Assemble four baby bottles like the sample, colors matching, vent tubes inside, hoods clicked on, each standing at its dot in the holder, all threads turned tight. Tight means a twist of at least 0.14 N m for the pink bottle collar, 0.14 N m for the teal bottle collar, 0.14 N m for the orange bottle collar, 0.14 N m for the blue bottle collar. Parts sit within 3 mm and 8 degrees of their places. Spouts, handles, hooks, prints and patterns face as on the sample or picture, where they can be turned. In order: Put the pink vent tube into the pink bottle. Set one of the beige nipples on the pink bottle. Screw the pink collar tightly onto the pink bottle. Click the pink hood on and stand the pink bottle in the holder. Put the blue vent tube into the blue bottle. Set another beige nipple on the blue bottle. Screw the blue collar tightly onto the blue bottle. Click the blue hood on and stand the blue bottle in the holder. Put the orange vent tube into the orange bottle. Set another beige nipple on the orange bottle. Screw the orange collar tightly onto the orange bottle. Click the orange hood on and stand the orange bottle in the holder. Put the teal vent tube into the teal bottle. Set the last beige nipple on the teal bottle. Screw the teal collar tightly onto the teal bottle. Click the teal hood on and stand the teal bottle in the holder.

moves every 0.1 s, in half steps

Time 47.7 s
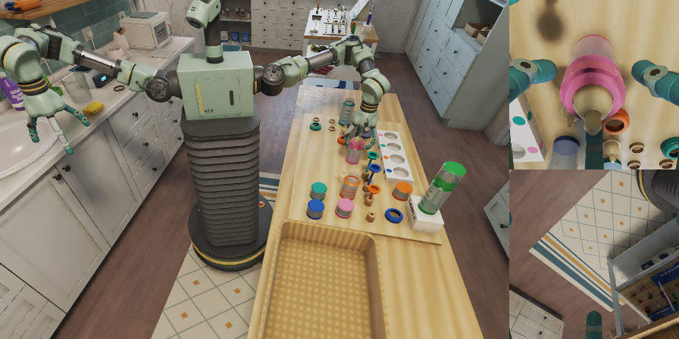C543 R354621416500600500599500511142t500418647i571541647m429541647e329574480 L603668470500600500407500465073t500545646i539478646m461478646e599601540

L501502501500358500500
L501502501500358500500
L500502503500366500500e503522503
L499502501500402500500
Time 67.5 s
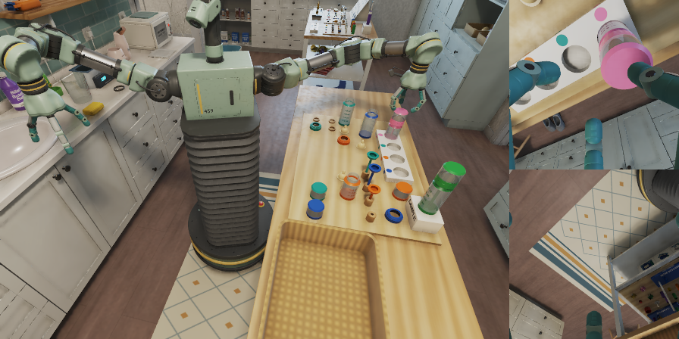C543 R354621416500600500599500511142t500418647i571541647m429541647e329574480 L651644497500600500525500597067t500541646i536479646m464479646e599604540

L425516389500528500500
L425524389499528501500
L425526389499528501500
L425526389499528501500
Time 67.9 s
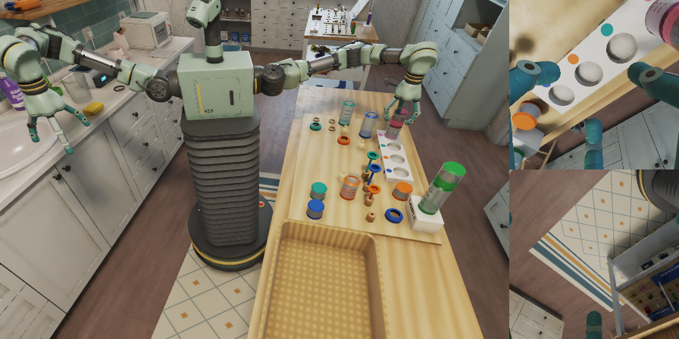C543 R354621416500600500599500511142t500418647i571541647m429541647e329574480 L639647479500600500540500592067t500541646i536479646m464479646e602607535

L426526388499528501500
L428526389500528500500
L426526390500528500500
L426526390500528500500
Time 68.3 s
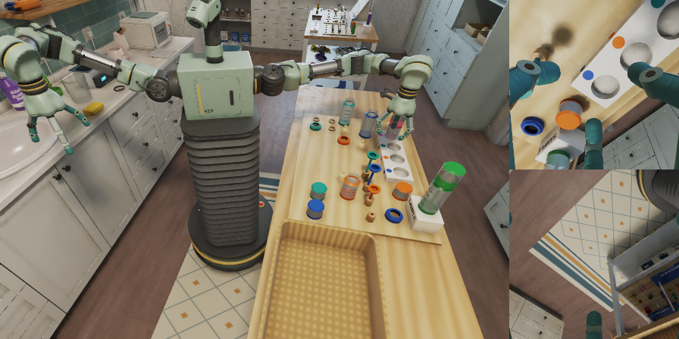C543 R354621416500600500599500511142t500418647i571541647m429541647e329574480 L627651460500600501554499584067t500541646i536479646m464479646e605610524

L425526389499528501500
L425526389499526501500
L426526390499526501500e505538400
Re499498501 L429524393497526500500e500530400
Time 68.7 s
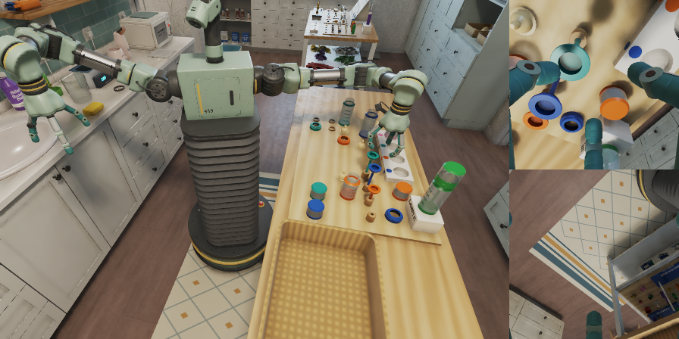C543 R354621415500600500599500511142t500418647i571541647m429541647e329574480 L617654444500600501565500576067t500541646i536479646m464479646e607617508

L439522409499524499500
L450516426499518499500
L468510456500512500500
hold
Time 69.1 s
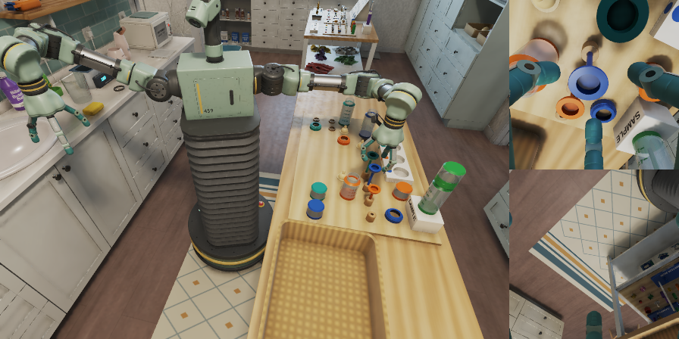C543 R354621415500600500599500511142t500418647i571541647m429541647e329574480 L607658428500600500574500567067t500541646i536479646m464479646e607620495

hold
hold
L499514501t500497500i497502500m503502500
L497526500t500498500
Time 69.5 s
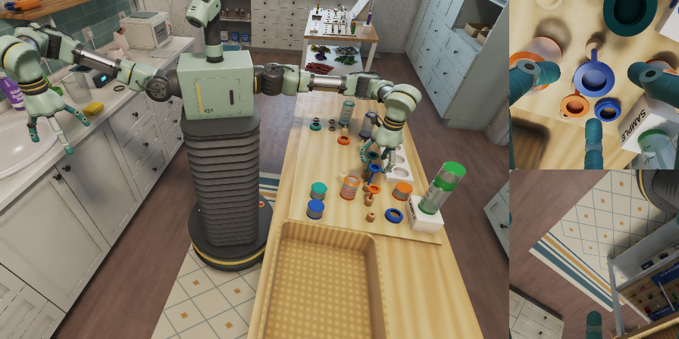C543 R354621416500600500599500511142t500418647i571541647m429541647e329574480 L606658427500600500575500566066t500541646i536480646m464479646e607620494

L497534500t500495499i493504499m507504499
L499532501t500499500i499500500m501501500
L500522503t500496499i495502499m504503499
Lt500501501i501499501m499500501
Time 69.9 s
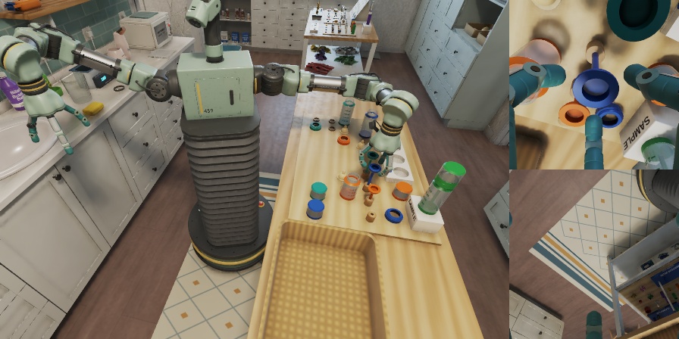C543 R354621415500600500599500511142t500418647i571541647m429541647e329574480 L606663427500600500575500566057t500537646i531482646m469482646e607622495

Lt500500501
Lm498499501
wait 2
Lt500492500i493504500m507504500
Lt500488500i490506500m510506500
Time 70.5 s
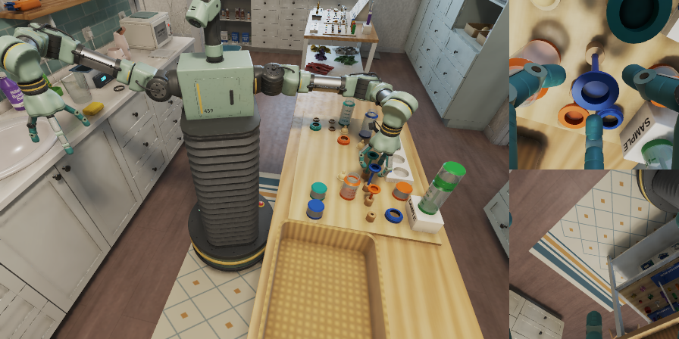C543 R354621415500600500599500511142t500418647i571541647m429541647e329574480 L606663427500600500575500566052t500534647i530483647m470483647e607622495

Lt500488500i490506500m510506500
Lt500498499i497502499m503501499
Lt500496498i494504498m506503498
L499502501
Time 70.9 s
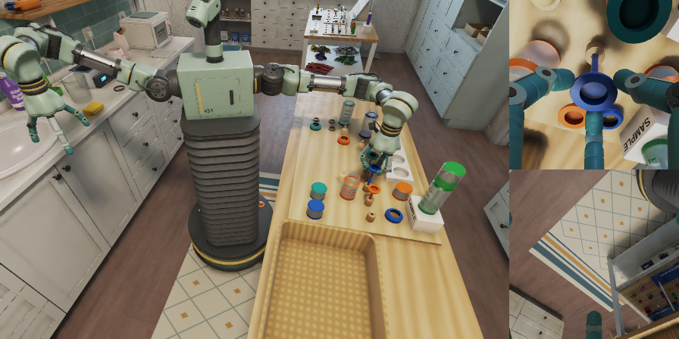C543 R354621415500600500599500511142t500418647i571541647m429541647e329574480 L606663427500600500575500566039t500527646i524486646m476486646e607622495

Lt500495499
hold
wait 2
L501500501m505503498
R500492503e500492500 L501492501e500490500
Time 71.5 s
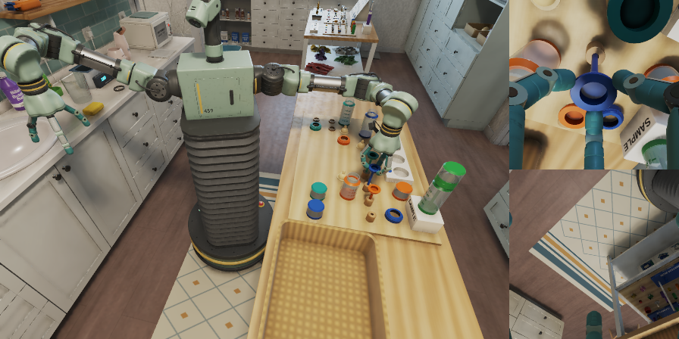C543 R354621415500600500599500511142t500418647i571541647m429541647e329574480 L606663427500600500575500566038t500527646i523487646m476486646e607622495

R500478503e500478500 L500476503e500476500
R500458503e501458499 L499458501e500458500
R499442501e503442500 L500440503e499446499
R499434501e506434500 L500432503e500440497
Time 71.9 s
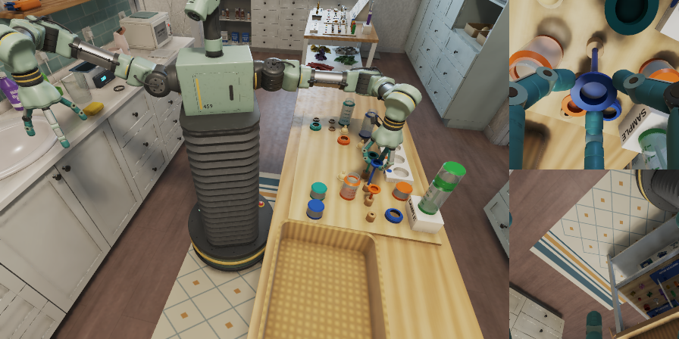C543 R354615416500600500599500511142t500418647i571541647m429541647e329569480 L606657427500600500575500566038t500527646i523487646m476487646e607617495

R499438501e503438500 L499438501e500442497
R500444503e501442499 L499444501e500444500
R500448503e500444500 L499448501e500444500
R500450503e500446500 L500448503e500444500
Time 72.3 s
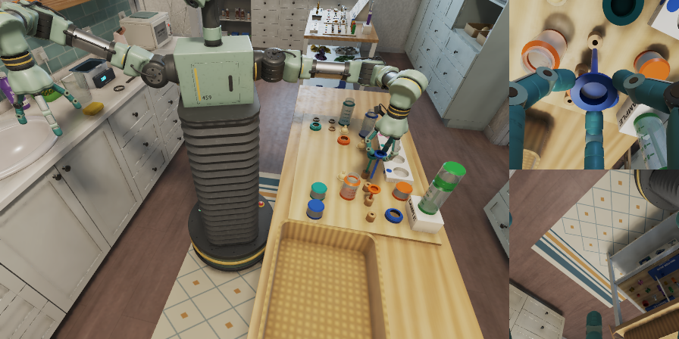C543 R354604415500600500599500511142t500418647i571541647m429541647e329559480 L606646427500600500575500566038t500527646i523487646m477487646e607607494

R500454503e499450499 L500454503e500448500
R500468503e494460497 L500468503e500456503
hold
hold
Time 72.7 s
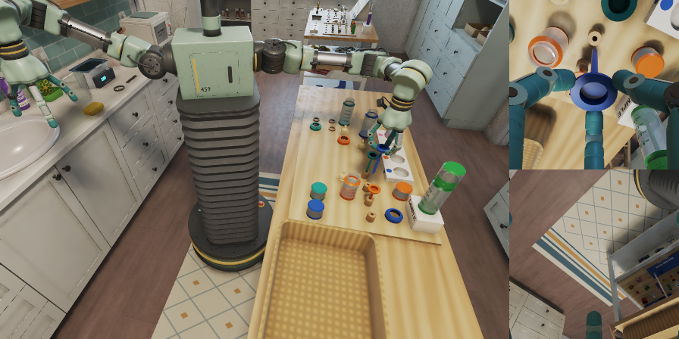C543 R354599415500600500599500511142t500418647i571541647m429541647e329552480 L606641427500600500575500566038t500527646i523487646m477487646e607599495

hold
hold
Lm504503499
hold
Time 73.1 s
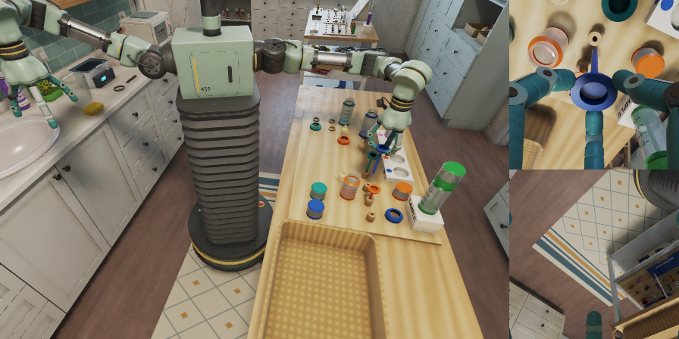C543 R354599415500600500599500511142t500418647i571541647m429541647e328552480 L606641427500600500575500566038t500527646i523487646m476487646e607599495

L500496503
L501474507
L504446516
L512424541500498500500
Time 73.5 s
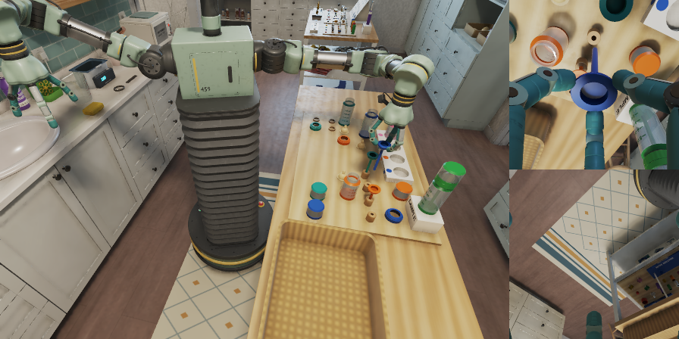C543 R354599415500600500599500511142t500418647i571541647m429541647e329552480 L606636428500600500575500566038t500527646i523487646m476487646e607598495

L519420571
L527436599500496500500
R499500504 L533456619
L537478629500496500500
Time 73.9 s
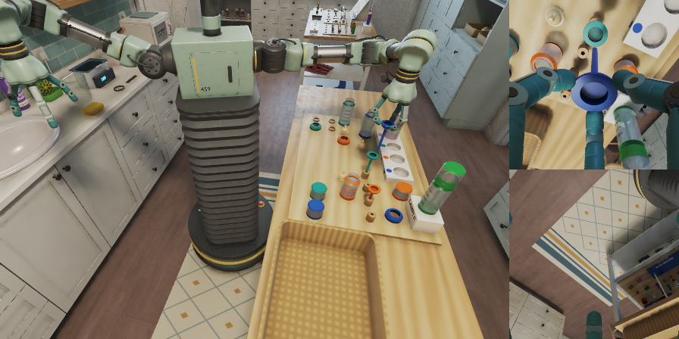C543 R354599415500600500599500511142t500418647i571541647m429541647e329552480 L610626441500600500574500567038t500527646i523487646m476487646e607593506

L538488633
L538496636500496500500
L538496636
L537496635500496500500
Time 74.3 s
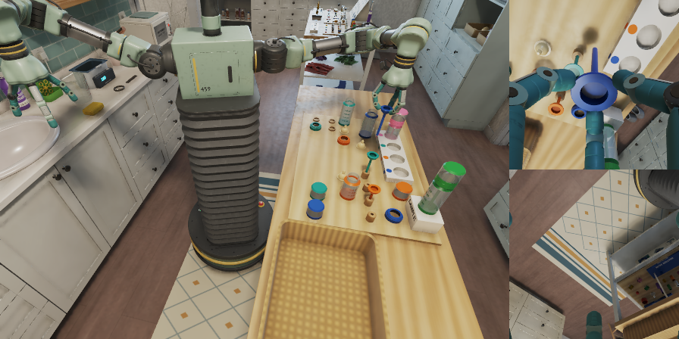C543 R354599416500600500599500511142t500418647i571541647m429541647e329552480 L617624465500600500573500569038t500527646i523487646m476487646e604588528

L538496633
L538496633500496500500e455486608
L538496633
L537496635501496501500
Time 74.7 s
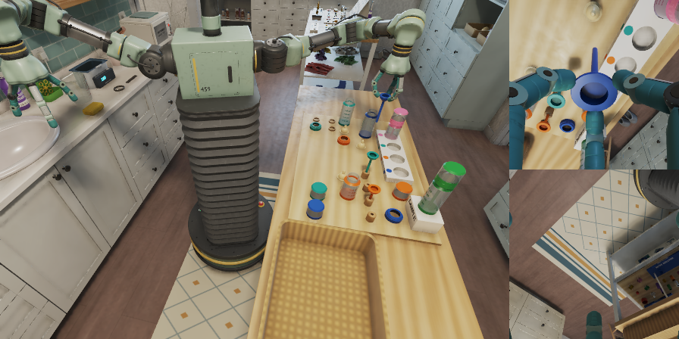C543 R354599416500600500599500511142t500418647i571541647m429541647e329552480 L623623487500600499571500570038t500527646i523487646m476487646e597586546

L537496635501496501500
L538500633501496499500
L537506629501496499500e448490570
L531518609e460502553
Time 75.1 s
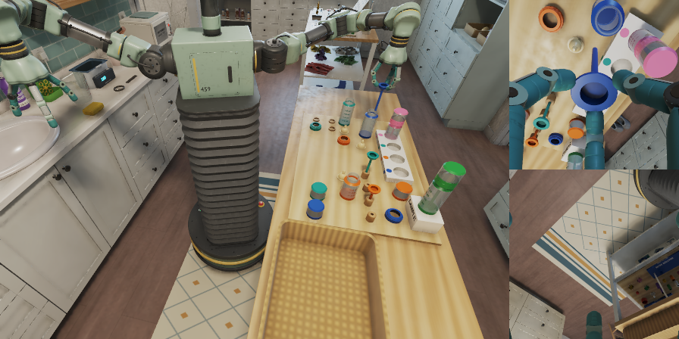C543 R354599416500600500599500511142t500418647i571541647m429541647e329552480 L629623508500600500570500572038t500527646i523487646m476487646e588583560

L523530581500498500500
L514528548
hold
hold
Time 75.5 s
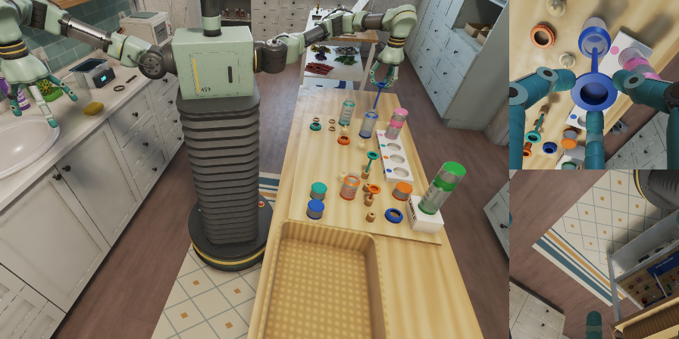C543 R354599416500600500599500511142t500418647i571541647m429541647e329552480 L632627517500600500569500572038t500527646i523487646m476487646e584585565

hold
hold
hold
L500520500
L500544500
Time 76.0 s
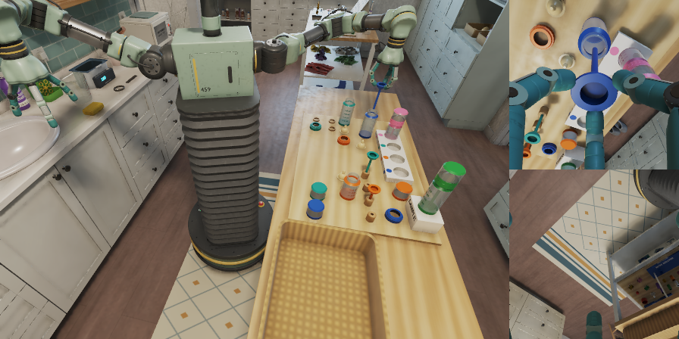C543 R354599416500600500599500511142t500418647i571541647m429541647e329552480 L631627517500600500569500572038t500527646i523487646m476487646e584585565

L501574501
L500596503
Re500498500 L500606503e499566507
Re500498500 L499604501e497566506
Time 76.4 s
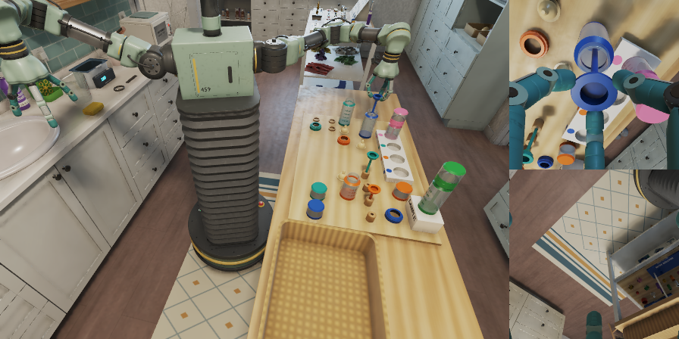C543 R354599416500600500599500511142t500418647i571541647m429541647e329552480 L632641517500600500569500572038t500527646i523487646m476487646e584593567

L499592499e496556504
L499578499e499548499
L500558500
L499540501
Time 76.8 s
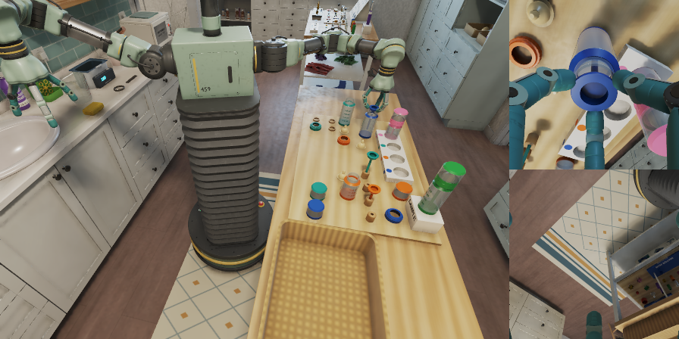C543 R354599416500600500599500511142t500418647i571541647m429541647e329552480 L632654517500600500569500572038t500527646i523487646m476487646e583602567

L499526501
hold
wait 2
L501500501t500497499i496502499m504502499
L501498501t500499500i499501500m501501500
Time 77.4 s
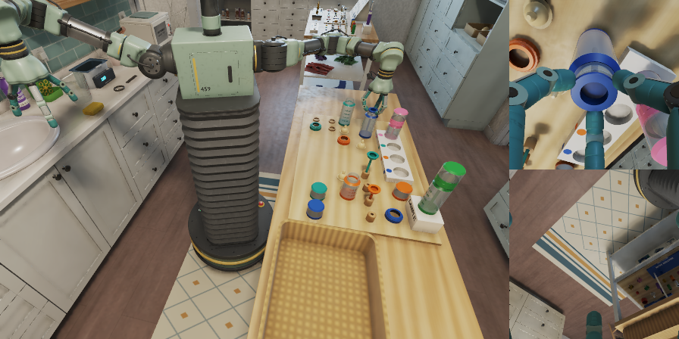C543 R354599416500600500599500511142t500418647i571541647m429541647e329552480 L631657517500600500569500572038t500527646i523487646m476487646e583604567

Lt500501500i501500500m499500500
L499494501t500502500i502499500m498499500
L499484501t500504500i503498500m497498500
L497474497t500504500i504498500m496498500
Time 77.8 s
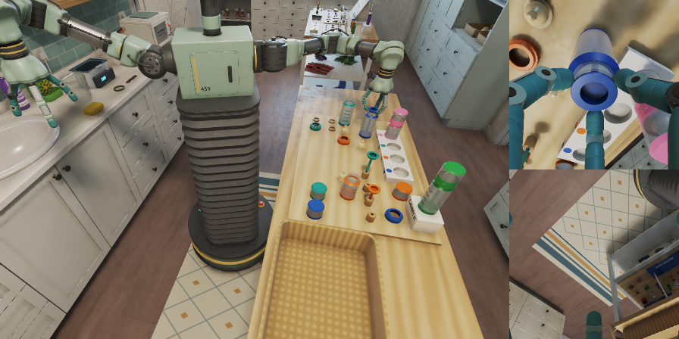C543 R354599416500600500599500511142t500418647i571541647m429541647e329552480 L632656517500600500569500572042t500529647i525486647m474486647e583603567

L487470479t500505500i505497500m496497500
L475472452t500504500
L460484422
L450502400e534514455
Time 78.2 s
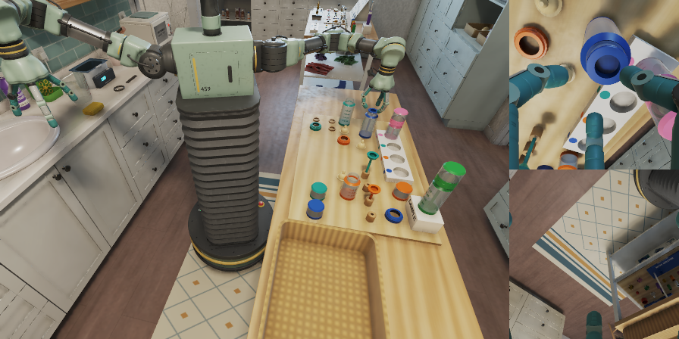C543 R354599416500600500599500511142t500418647i571541647m429541647e329551480 L629651511500600500569500572052t500534647i530483647m470483647e585600565

L447534398e534530452
R500502500 L453566409e527550456
L465598436
L479614462
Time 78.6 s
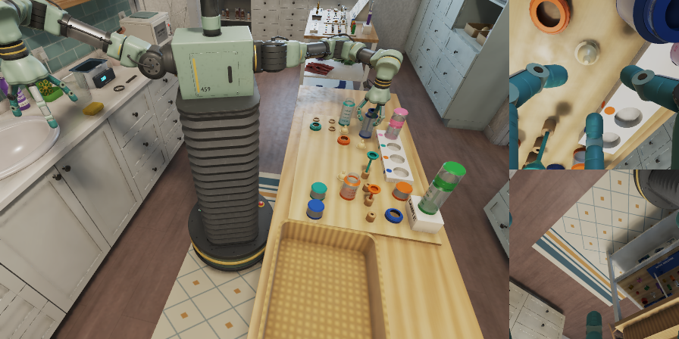C543 R354599416500600500599500511142t500418647i571541647m429541647e329552480 L622658496500600500569500572053t500534647i530483647m470483647e590607558

L489610483
L494592494
L497558500
hold
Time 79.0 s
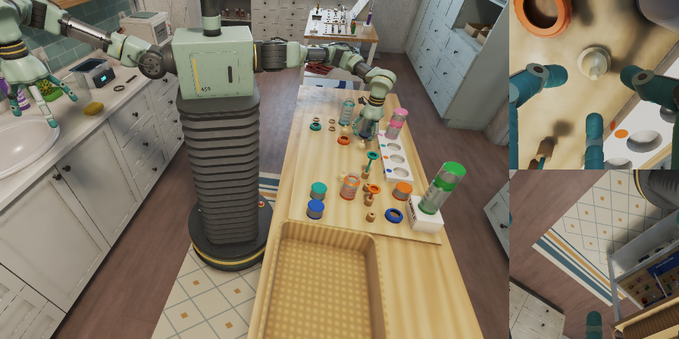C543 R354599416500600500599500511142t500418647i571541647m429541647e329552480 L620675493500600500569500572053t500534647i530483647m470483647e590614556

hold
hold
hold
L501518501t500491500i492504500m508504500e499514496
L501532501t500498499i497501499m503501499
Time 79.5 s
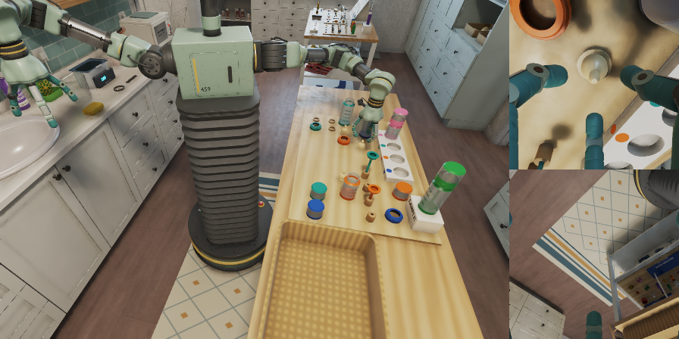C543 R354599416500600500599500511142t500418647i571541647m429541647e329552480 L620677493500600500569500572051t500533647i529483647m471484647e590614556

L500542503t500495499i493504498m507504498
L499540501t500495500i495503500m505503500
L499530501t500496501i497502501m503502501
Lt500497501i498502501m502501501
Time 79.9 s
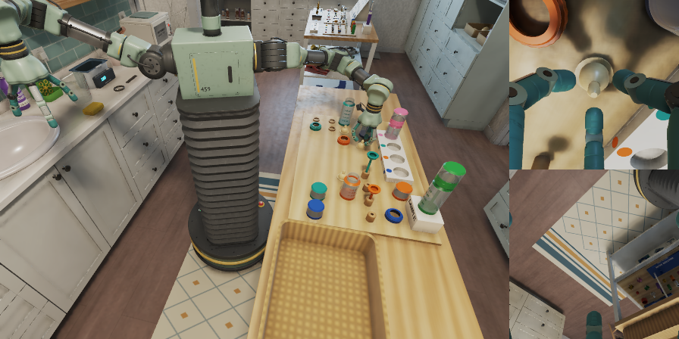C543 R354599416500600500599500511142t500418647i571541647m429541647e329552480 L620683493500600500569500572036t500526646i523487646m477487646e589618556

Lt500499500i499501500m501501500
Lt500495498i494504497m506504497
Lt500498499i498501499m502501499
Lt500495498i494503498m506503498
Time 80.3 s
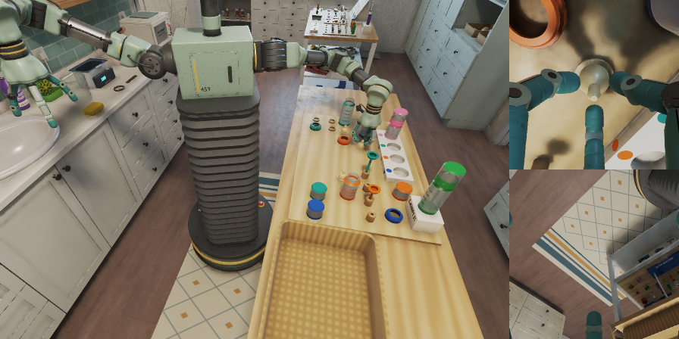C543 R354599416500600500599500511142t500418647i571541647m429541647e329552480 L620684493500600500569500572028t500523646i519489645m481489645e589618555

Lt500495501i496502502m504502502
Lt500491501i492504501m508504501
Lt500491501i492504501m508504501
Lt500499500i497502499m503502499
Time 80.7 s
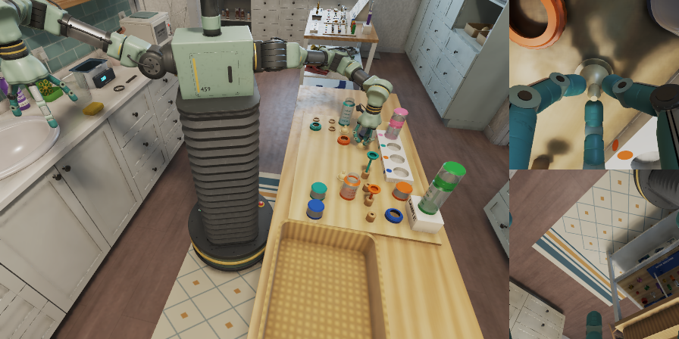C543 R354599416500600500599500511142t500418647i571541647m429541647e329552480 L620684493500600500569500572014t500515647i513492647m487492647e589618555

Lt500495498i493505497m507504497
Lt500499500i499501500m501501500
Lt500495498i495503498m505503498
Lt500493497i492504496m508505496
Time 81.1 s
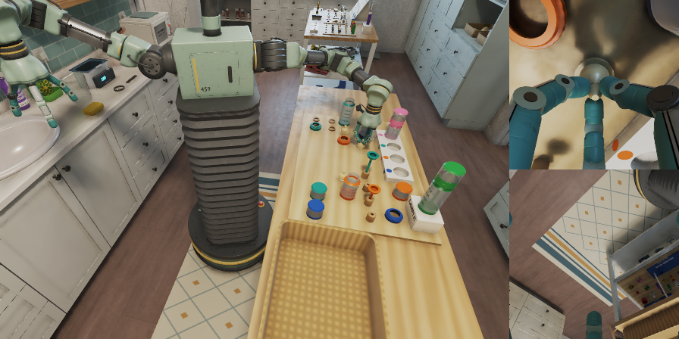C543 R354599416500600500599500511142t500418647i571541647m429541647e329552480 L620684493500600500569500572010t500514646i511494646m489494646e589618555

Lt500491496i490506494m510506494
hold
Lt500493497
hold
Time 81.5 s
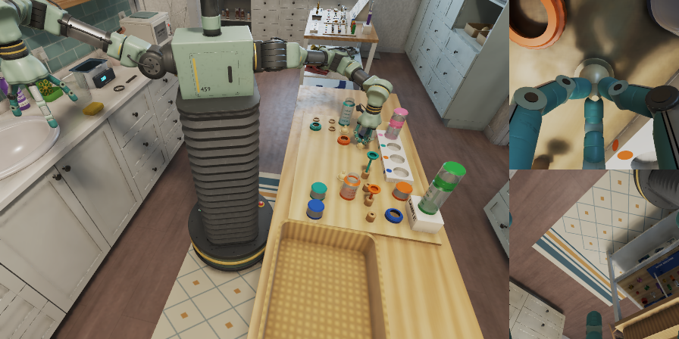C543 R354599416500600500599500511142t500418647i571541647m429541647e329552480 L620684493500600500569500572007t500513646i510494645m490494645e589618555

L500500500
L500498500
L500482500
L500454503
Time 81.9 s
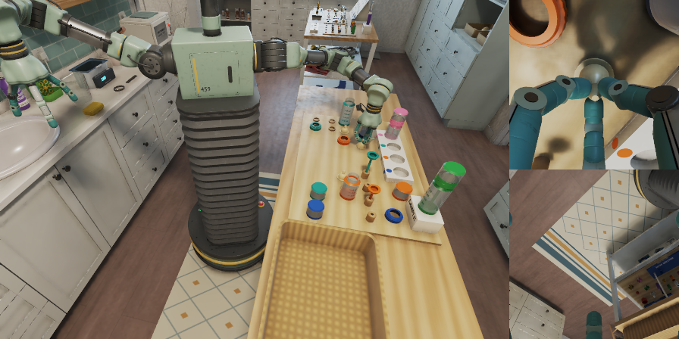C543 R354599416500600500599500511142t500418647i571541647m429541647e329552480 L620682493500600500569500572007t500513646i510494645m490494645e589618555

L500420503e506464506
L500392503e507452507
L503376506e508444506
L506368514e506438509
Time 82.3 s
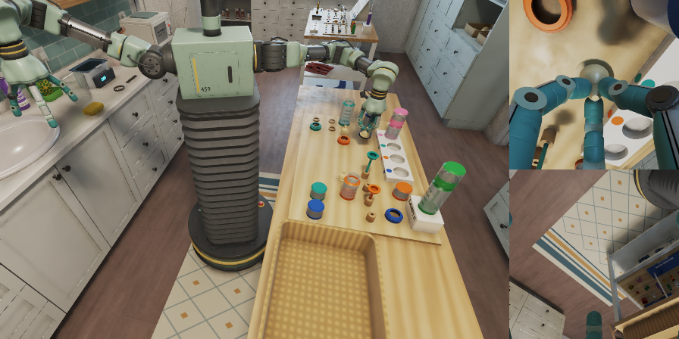C543 R354599416500600500599500511142t500418647i571541647m429541647e329552480 L620667493500600500569500572007t500513646i510494645m490494645e590611557

L515374533
L528388557
L542414582
L551442601
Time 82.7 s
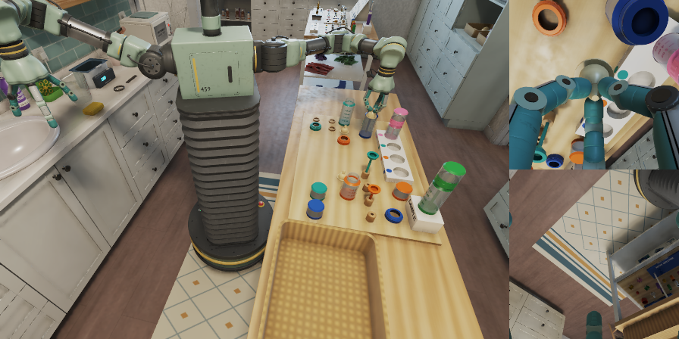C543 R354599416500600500599500511142t500418647i571541647m429541647e329551480 L625647503500600500569500572007t500513646i510494645m490494645e589600561

L551474601e468470542
L542504585e474492531
L529518558e481506521
L514518531
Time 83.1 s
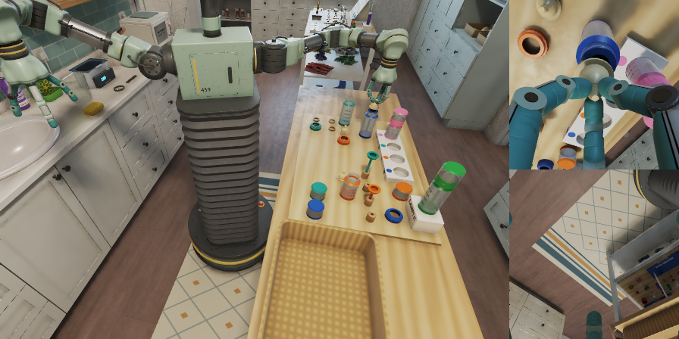C543 R354599416500600500599500511142t500418647i571541647m429541647e329552480 L631646516500600500569501572007t500513646i510494645m490494645e584597566

L507510513
hold
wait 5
L499502499
hold
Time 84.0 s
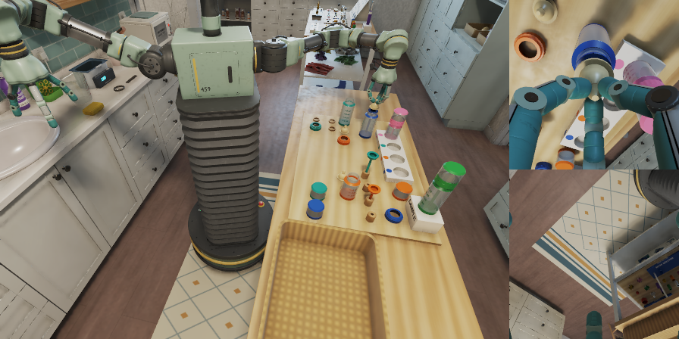C543 R354599416500600500599500511142t500418647i571541647m429541647e329552480 L632647517500600500569500572007t500513646i510494645m490494645e584598567

hold
hold
L500510500
L500518500
L500524500
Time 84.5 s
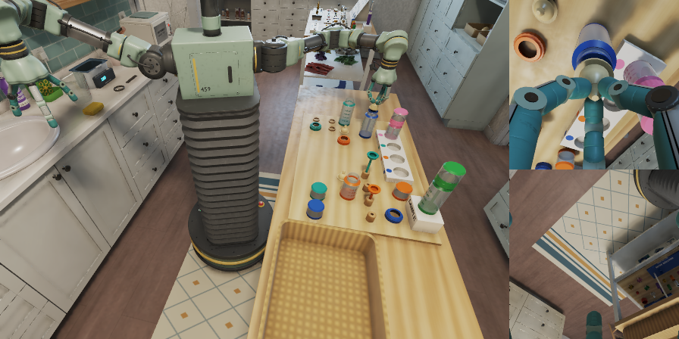C543 R354599416500600500599500511142t500418647i571541647m429541647e329552480 L632647516500600500569500572007t500513646i510494645m490494645e584598567

L499520501
L499514501
hold
hold
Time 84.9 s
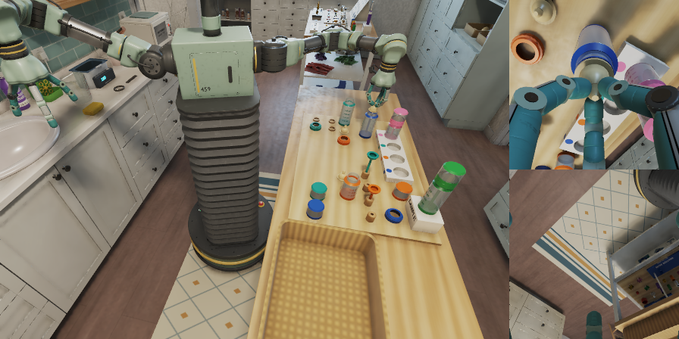C543 R354599416500600500599500511142t500418647i571541647m429541647e329552480 L632650516500600500569500572007t500513646i510494645m490494645e584600567

hold
Lt500495497i493504496m507504496
L501500501t500498499i498501499m503501499
Lt500501500i501500500m499500500
L500496500t500502500i502499500m498499500
L499486501t500503500i503498500m497498500
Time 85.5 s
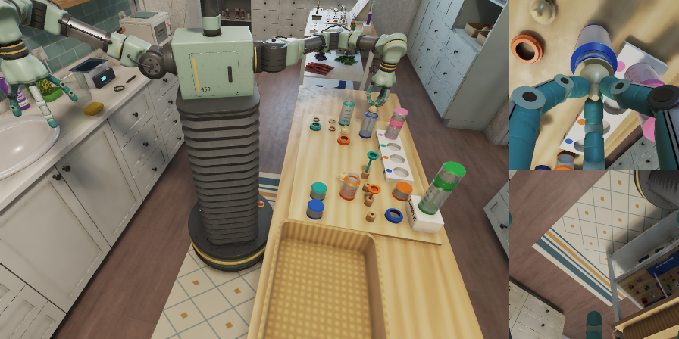C543 R354599416500600500599500511142t500418647i571541647m429541647e329552480 L632650516500600500569500572011t500515646i511493646m489493646e584599567

L499474496t500504500i504498500m496498500
L496470473t500512500i511494500m489494500
L494476442t500520501i518490501m482490501
Re500500500 L490492409t500523501i521488501m479488501e543504447
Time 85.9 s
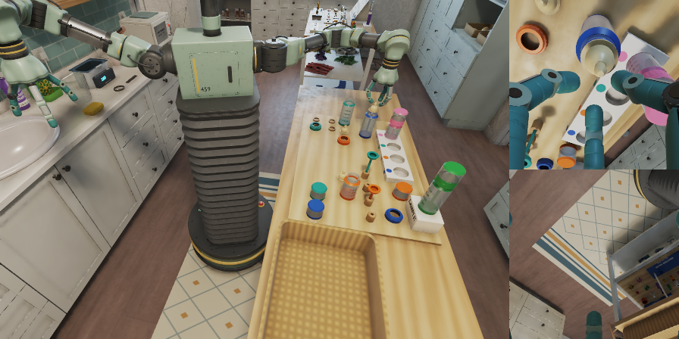C543 R354599416500600500599500511142t500418647i571541647m429541647e329552480 L631646513500600500569500572031t500525646i520489646m480489646e585597565

L488506385e552514430
L486516371m490494500e556516417
L486520365e555518410
L484522364i502499500m498499500
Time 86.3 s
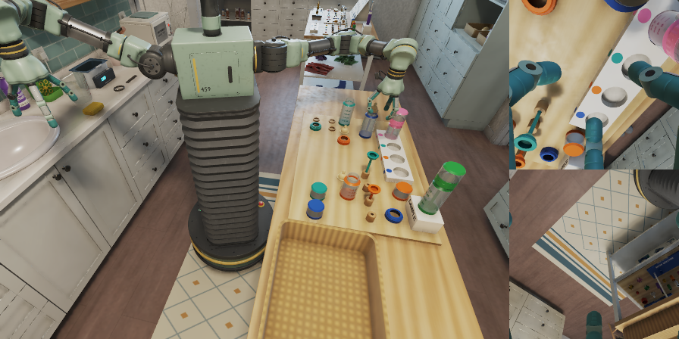C543 R354598416500600500599500511142t500418647i571541647m429541647e329552480 L629647490500600500569500572067t500542647i535480647m464479647e594599552

L484522364
L484522364
L486522365
L486522365
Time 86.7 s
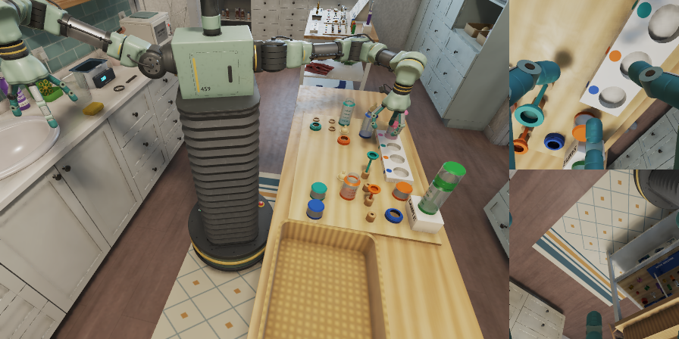C543 R354599415500600500599500511142t500418647i571541647m429541647e329552480 L627651468500600500569500572067t500542647i536479647m464479647e602599535

L484522367
L483522365
L484522367
L486522365
